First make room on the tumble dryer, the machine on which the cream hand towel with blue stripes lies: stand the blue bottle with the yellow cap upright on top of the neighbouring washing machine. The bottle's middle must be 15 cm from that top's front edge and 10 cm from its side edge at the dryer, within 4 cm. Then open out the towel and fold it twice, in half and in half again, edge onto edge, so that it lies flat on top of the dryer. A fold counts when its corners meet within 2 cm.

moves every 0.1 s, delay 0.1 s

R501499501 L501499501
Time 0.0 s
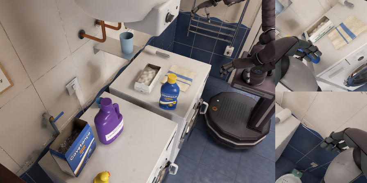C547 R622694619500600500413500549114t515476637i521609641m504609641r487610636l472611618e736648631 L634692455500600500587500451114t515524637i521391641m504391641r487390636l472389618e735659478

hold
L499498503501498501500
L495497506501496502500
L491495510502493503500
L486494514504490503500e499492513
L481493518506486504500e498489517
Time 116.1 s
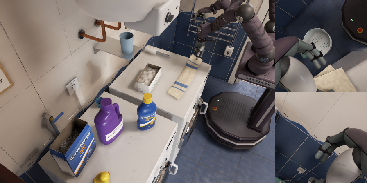C547 R631720654485598508414483549040t515514639i524570641m506570641r491532570l478532563e745624641 L624762586473584453458446427055t515493640i524423641m506423641r491468570l478468563e655639533

L500497498t500496500i500506500m500505500
L500497498i500506500m500506500
L500497498i500506500
Lt500499500i500506500m500506500
L500498498t500497500i500506500m500506500
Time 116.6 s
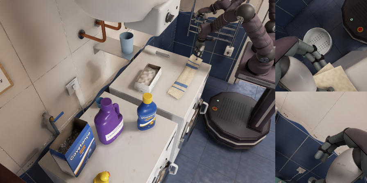C547 R631720654485598508414483549040t515514639i524570641m506570641r491532570l478532563e745624641 L623761585473584453459445427040t515488640i524434641m506432641r491468570l478468563e656639532

L500498498t500496500i500506500m500506500
L499497497t500495500i500506500m500506500
Lt500495500i500506500m500506500
L500497498t500495500i500506500m500506500
L500497498t500495500i500506500m500506500
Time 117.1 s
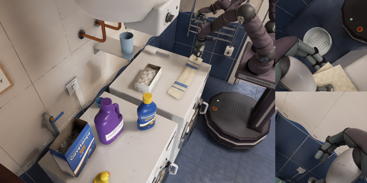C547 R631720654485598508414483549040t515514639i524570641m506570641r491532570l478532563e745624641 L623760584473584453459445427023t515482640i524443641m506442641r491468570l478468563e656638531

L500497498t500494500i500506500m500506500
L500497498t500494500i500506500m500506500
L500498498t500494500i500506500m500506500
L500498498t500494499i500506499m500506499
L500498498t500493499i500507499m500506499
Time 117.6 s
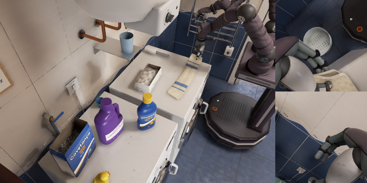C547 R631720654485598508414483549040t515514639i524570641m506570641r491532570l478532563e745624641 L622759584473584453459445427007t515474640i524453641m506452641r491468570l478468563e656638531

L500497498t500493499m500506499
L500498498t500492498i498504498m500503498
Lt501480495i496509496m499508495r500499497l500500497
Lt502471490i495513493m499513492r500500496
Lt503470490i495514493r500500496l500500497
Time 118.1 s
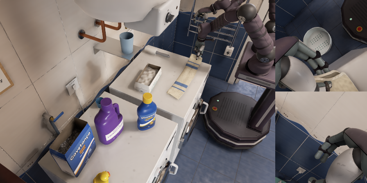C547 R631720654485598508414483549040t515514639i524570641m506570641r491532570l478532563e745624641 L622759583473584453459445427002t515473640i525456641m507455640r491467567l478468560e657638530

Lm498513493r500499496l500499497
Lt502470490r500499496l500499497
Li494514493m499513493r500499497l500499497
Lr500499497l500499497
Lr500499497l500499497
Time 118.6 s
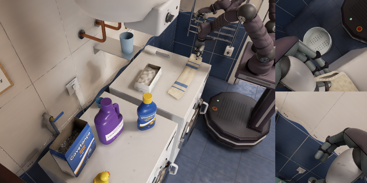C547 R631720654485598508414483549040t515514639i524570641m506570641r491532570l478532563e745624641 L622759583473584453459445427001t514472640i524456641m504456640r491466562l478467556e657638530

Lr500499497l500499497
Lr500499497
L499492497501500500500r500498498l499499499
L496479491502500499500l499498499
L491464483505500497500
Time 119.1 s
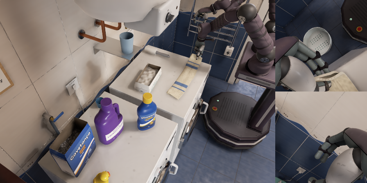C547 R631720654485598508414483549040t515514639i524570641m506570641r491532570l478532563e745624641 L622758583473584453459446427001t514472640i524456642m505456640r491464558l477465552e657638530

L486453474507500496500
L481449466508500495500
L477451460508500495500
L475454455508500495500
L473457452508500495500
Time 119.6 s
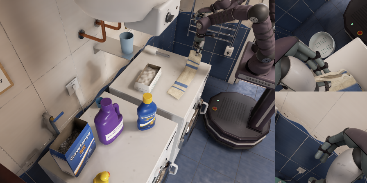C547 R631720654485598508414483549040t515514639i524570641m506570641r491532570l478532563e745624641 L615739571478590462456456422001t514472640i524456642m505456640r491463557l477464552e665632516

L472460450507500495500
L470465448507500495500
L469471446507501495500
L468477444507501495500
L467484442507501496500
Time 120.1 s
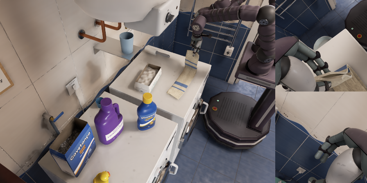C547 R631720654485598508414483549040t515514639i524570641m506570641r491532570l478532563e745624641 L603725550484595473452468418001t514472640i524456642m505456640r491463557l477464552e671630507

L467491440506501496500
L467498440506501496500
L467504441505502496500
L467511442505502496500
L468517443506502497500
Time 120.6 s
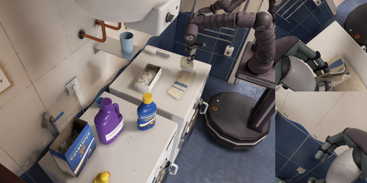C547 R631720654485598508414482549040t515514639i524570641m506570641r491532570l478532563e745624641 L589723526489598482449479417001t514472640i524455642m505456640r491463557l477464552e665635502

L469525445506502497500i495515492
L471531448506502497500
L473537452505502496500
L474541454505502497500
L477541458505501497500
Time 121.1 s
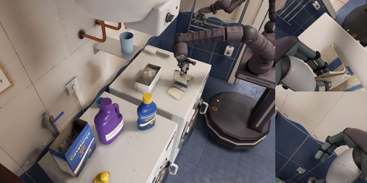C547 R631720654485598508414482549040t515514639i524570641m506570641r491532570l478532563e745624641 L576735504495599491446490417001t514472640i524455642m505456640r491463557l477464552e650651496

L480538463504501498500
L484531469
L488525475
L492517483
L496509491
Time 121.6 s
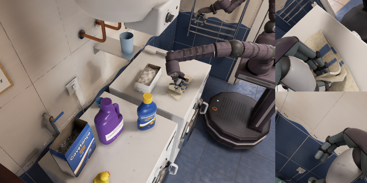C547 R631720654485598508414482549040t515514639i524570641m506570641r491532570l478532563e745624641 L568750489497600496445495417001t515472640i524455642m505456640r491463557l477464552e638674492

hold
hold
hold
hold
hold
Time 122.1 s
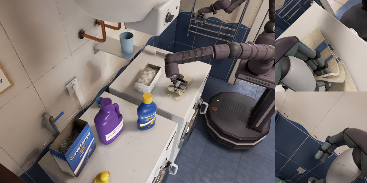C547 R631720654485598508414483549040t515514639i524570641m506570641r491532570l478532563e745624641 L567751488497600496444495417001t515472640i524456642m505456640r491463557l477464552e637676492

L501499501
hold
hold
Lt503474491i496511494m500509494r500501501l500501501
L501498500t501491497i500496498m501494499r500502505l501502504
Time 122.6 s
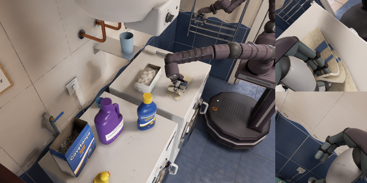C547 R631720654485598508414483549040t515514639i524570641m506570641r491532570l478532563e745624641 L567751488497600495445495417001t514472640i524455642m505456640r491463558l477464552e637676493

L500498497499500501500t501510499i502480499m501483499r500501508l501502507
L499498495t500517499i501476499m501479500r500503510l501503509
L498498493498500502500t500520500i499479500m501477501r500503508
L497498492498500502500t500509500i499490500m500487501r500502504
L497498491497500502500
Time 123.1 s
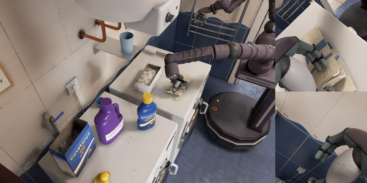C547 R631720654485598508414483549040t515514639i524570641m506570641r491532570l478532563e745624641 L566751486496600494445493417045t515489639i524428640m506429640r491468570l478468562e637676493

L497498491497500502500
L497497492m500501500
L498496493497500502500
L498490494496500503500
L499480494493500504500
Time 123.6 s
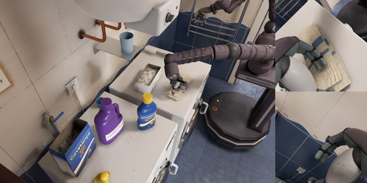C547 R631720654485598508414483549040t515514639i524570641m506570641r491532570l478532563e745624641 L564750482493599490445487417046t515489639i524427640m506428640r491468570l478468562e636676493

L502466497491500506500
L507454501490500506500
L514447507491500506500
L520445513493500505500
L523446517494500504500
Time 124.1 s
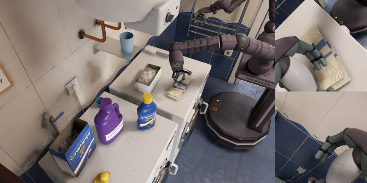C547 R631720654485598508414483549040t515514639i524570641m506570641r491532570l478532563e745624641 L565735482486597478446474420046t515489639i524427640m506428640r491468570l478468562e643663494

L524447518495500503500
L522454517496500503500
L518462513497500502500
L512476508
hold
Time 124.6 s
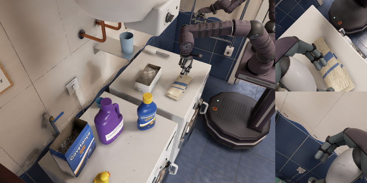C547 R631720654485598508414483549040t515514639i524570641m506570641r491532570l478532563e745624641 L574714488481594472448466422046t515489639i524427640m506428640r491468570l478468562e657643497

hold
L502499501
hold
hold
hold
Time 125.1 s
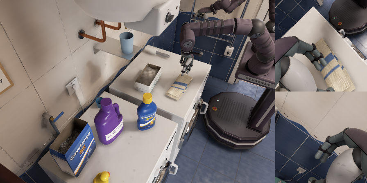C547 R631720654485598508414483549040t515514639i524570641m506570641r491532570l478532563e745624641 L574714489481594472448466422046t515489639i524427640m506428640r491468570l478468562e658643497

hold
hold
hold
hold
hold
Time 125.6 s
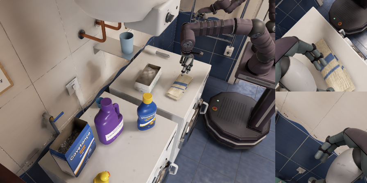C547 R631720654485598508414483549040t515514639i524570641m506570641r491532570l478532563e745624641 L574714489481594472448466422046t515489639i524427640m506428640r491468570l478468562e658643497

hold
hold
hold
hold
hold
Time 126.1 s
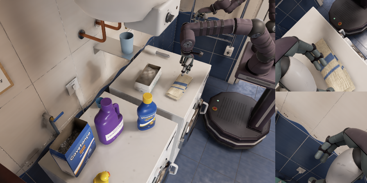C547 R631720654485598508414483549040t515514639i524570641m506570641r491532570l478532563e745624641 L574714489481594472448466422046t515489639i524427640m506428640r491468570l478468562e658643497

hold
hold
hold
hold
hold
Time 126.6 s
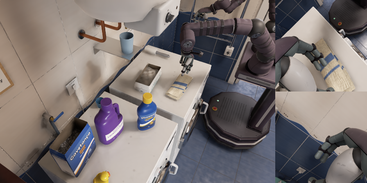C547 R631720654485598508414483549040t515514639i524570641m506570641r491532570l478532563e745624641 L574714489481594472448466422046t515489639i524427640m506428640r491468570l478468562e658643497

done
